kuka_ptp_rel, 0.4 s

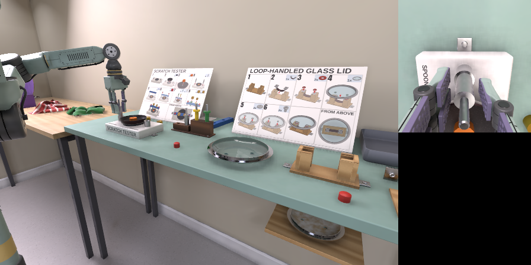R joints -57 109 76 105 68 98 52, 683 6 92, 0 0 -100, 97 -25 0, 32. Torso joints 612. Base. Camera -68 -664 274, 89 33 -31, 34 -94 -2

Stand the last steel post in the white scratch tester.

PTP_REL {A1 0.44, A2 2.04, A3 -2.29, A4 -2.57, A5 -2.26, A6 2.42, A7 0.74}
